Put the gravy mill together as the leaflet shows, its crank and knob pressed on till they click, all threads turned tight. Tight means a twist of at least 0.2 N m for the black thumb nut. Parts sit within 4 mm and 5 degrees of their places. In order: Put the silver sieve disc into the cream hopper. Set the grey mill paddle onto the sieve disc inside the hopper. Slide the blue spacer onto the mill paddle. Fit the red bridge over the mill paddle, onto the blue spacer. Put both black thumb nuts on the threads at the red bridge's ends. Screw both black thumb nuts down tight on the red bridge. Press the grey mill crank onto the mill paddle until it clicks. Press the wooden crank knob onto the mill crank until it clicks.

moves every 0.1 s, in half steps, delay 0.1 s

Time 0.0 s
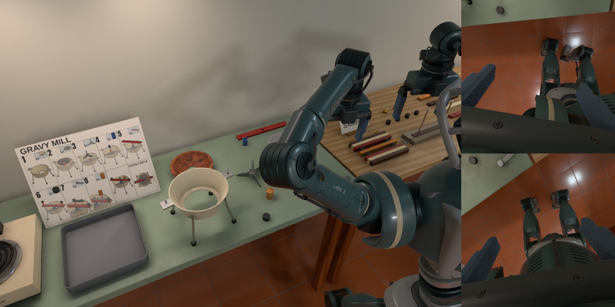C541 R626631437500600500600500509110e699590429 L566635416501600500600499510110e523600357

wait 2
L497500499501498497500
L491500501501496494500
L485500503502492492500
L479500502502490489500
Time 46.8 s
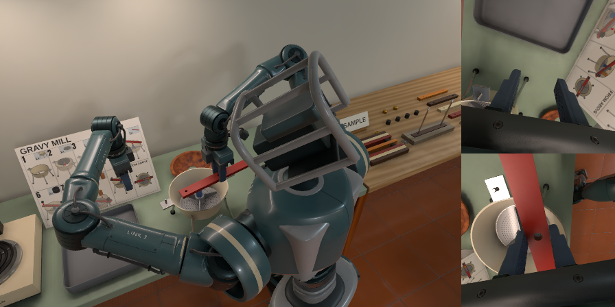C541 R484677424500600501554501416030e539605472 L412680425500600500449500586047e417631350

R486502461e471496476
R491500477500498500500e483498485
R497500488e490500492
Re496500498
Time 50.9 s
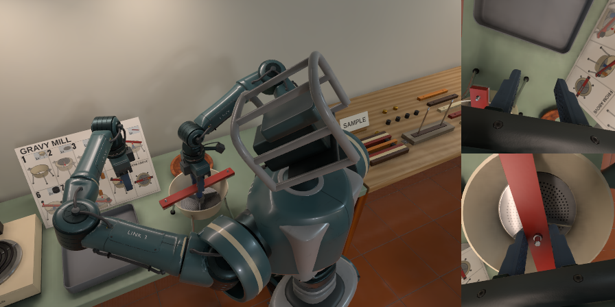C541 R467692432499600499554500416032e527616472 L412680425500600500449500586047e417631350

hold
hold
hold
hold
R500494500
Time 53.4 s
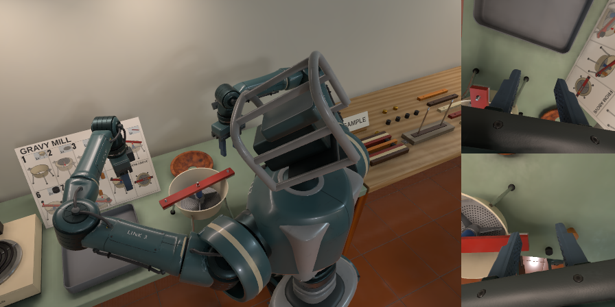C541 R494680462500600500571500571047e562627493 L412680425500600500449500586047e417631350

hold
R500500500500500500500
hold
hold
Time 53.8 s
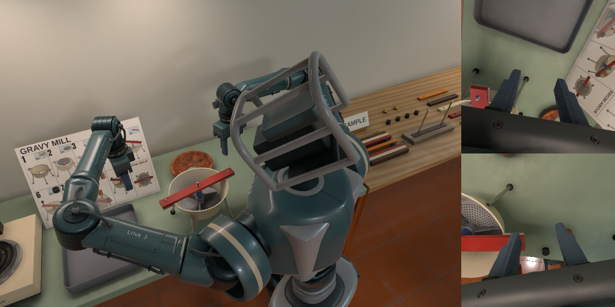C541 R495680463500600500570500571047e563627493 L412680425500600500449500586047e417631350

hold
B500500499
B497502491
B492506476
B486511459
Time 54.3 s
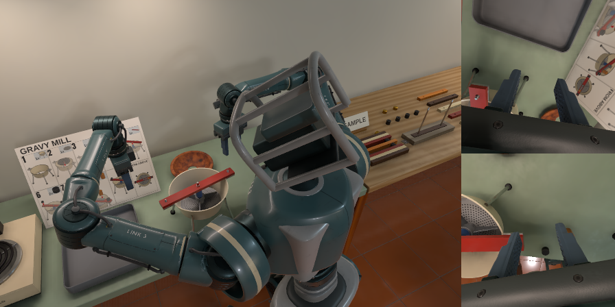C541 R497680463500600500573500569047e567627490 L414680427500600500452500588047e417631352

B482515446
B479517436
B477519431
B477519431
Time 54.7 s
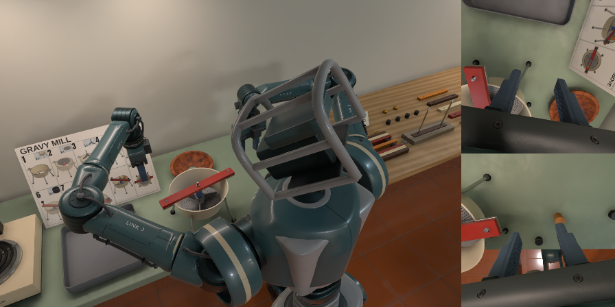C541 R516680458500600500584500555047e589627473 L427680438500600500468500595047e417631363

B479517436
B483514446
B487511460
B492506476
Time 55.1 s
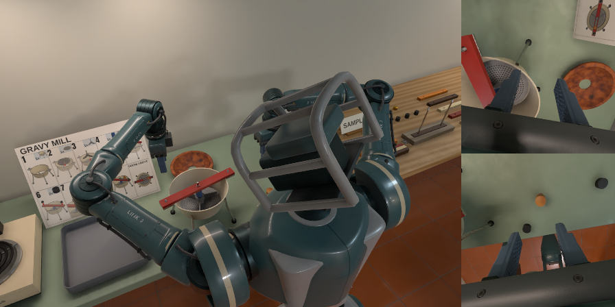C541 R531680450500600500591500540047e605627454 L441679445500600500484500599047e418631374

hold
hold
hold
hold
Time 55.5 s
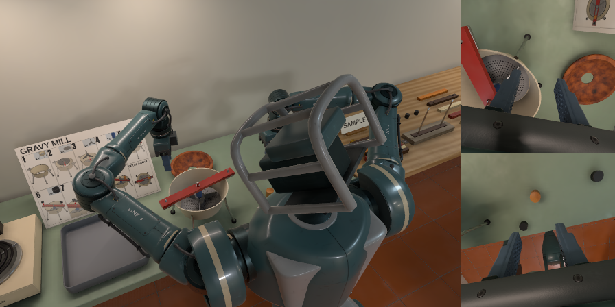C541 R532680450500600500592500539047e607627452 L442680446500600500486500599047e418631375

hold
hold
hold
R509508506 L515504497
R521520510 L532506493
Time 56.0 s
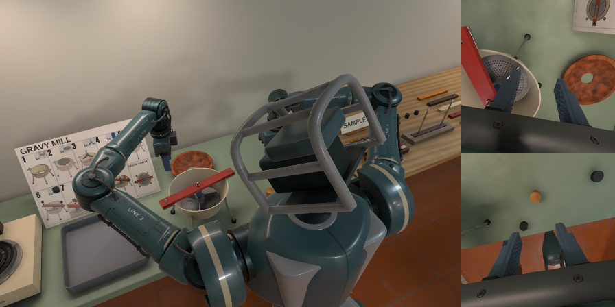C541 R532680450500600500592500539047e608627452 L442680446500600500486500599047e418631375

R538534520 L555502489
R551548528 L574496484
R565560535 L595490479
R575568539 L607488476
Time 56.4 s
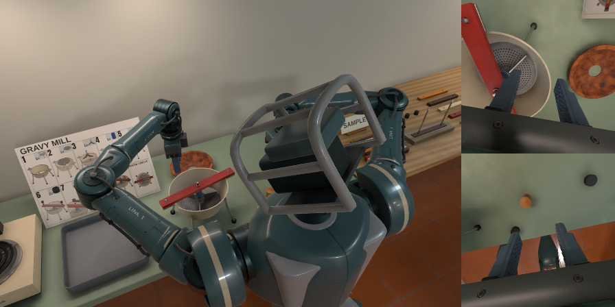C541 R541688455500600500592500539047e618634450 L455680443500600500486500599047e420630377

R579570541 L611490475
R577570542e562534470 L612496477e538476535
R572568538 L612502477
R565560535 L611512475
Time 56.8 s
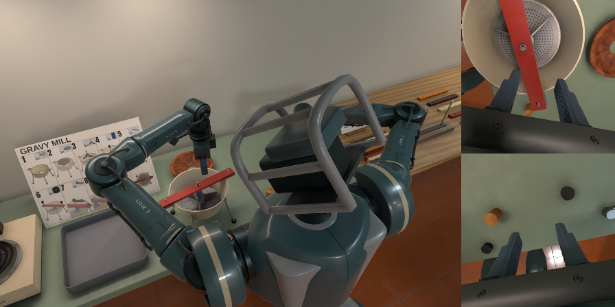C541 R558703463500600500592500539047e631642445 L479678438499600500486500599047e428625384

R551546528 L610524476
R538534520 L605534477
R523522513 L599546478
R513512508 L595558479
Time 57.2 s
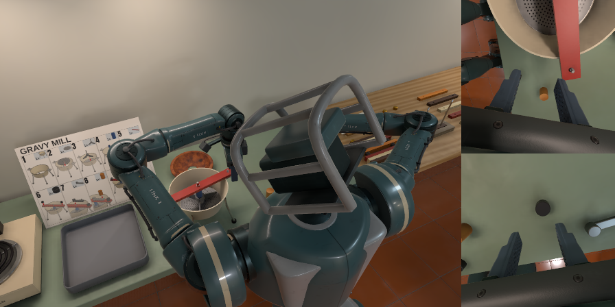C541 R568712468500600500592500539047e636646441 L502684433500600500486500599047e439625394

R505504504 L589570481
L581576484
L568578485e556526537
L555576489
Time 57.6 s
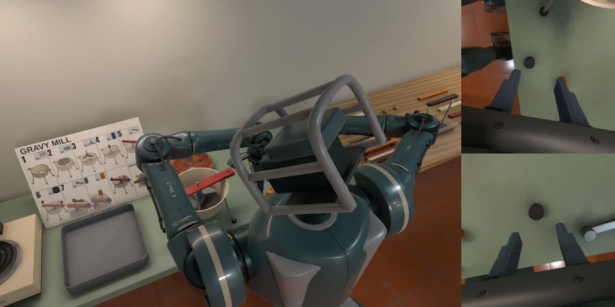C541 R569713469500600500592500539047e637647441 L520699429500600500486500599047e452631404

L536566492
L519552496
L507532500
L502518499
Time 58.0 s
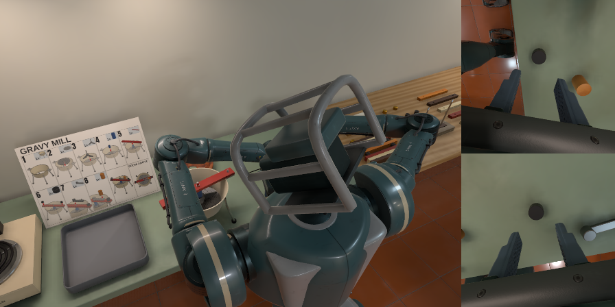C541 R569713469500600500592500539047e637647441 L527711428500600500486500599047e457635407

L500508500
hold
hold
hold
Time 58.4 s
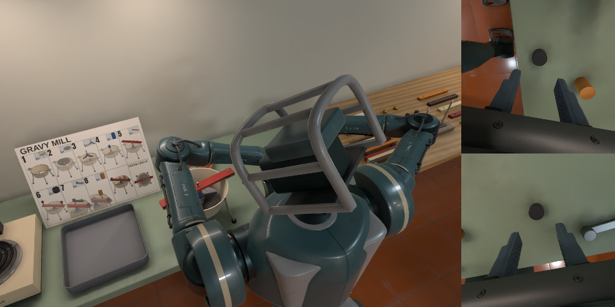C541 R569713469500600500592500539047e637647441 L527713428500600500486500599047e457636408

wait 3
R497500499
hold
R500500500
hold
R500502500 L500502500
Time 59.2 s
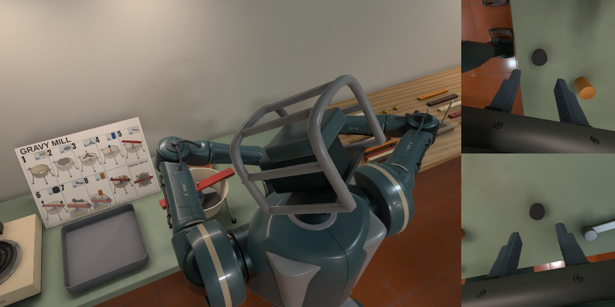C541 R568713469500600500592500539047e637647441 L527713428500600500486500599047e457636408

R498514504 L494514499
R497528509 L491530497
R498548511500498500500 L488550496
R497562509 L489562498501498502500
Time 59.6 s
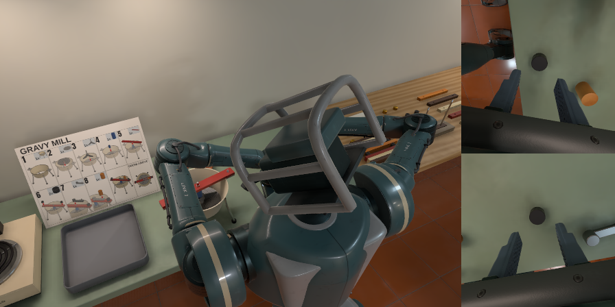C541 R568719470500600500592500540047e635648442 L525719427500600500486500599047e456640408

R497562507 L493562500
R498550504e493508507 L496550501500500500500
R500532500 L498534501
R500518500 L500520500
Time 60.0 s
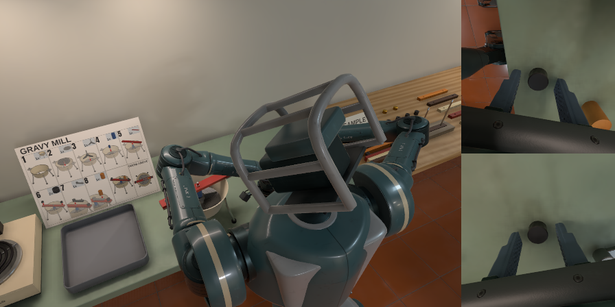C541 R568730471500600500592500540047e633651444 L524730427500600500485500599047e457645409

hold
R500502500
hold
hold
R500500500500500500474 L500500500500500500474
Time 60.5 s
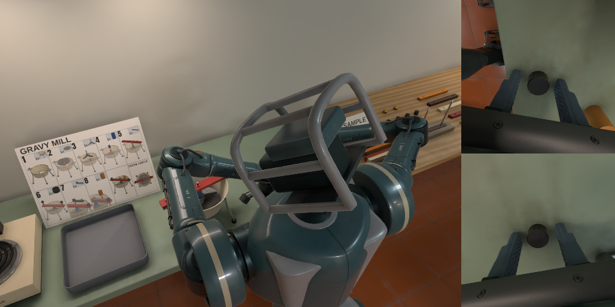C541 R568731471500600500592500540047e633651444 L524731427500600500485500599047e457646409

hold
hold
hold
hold
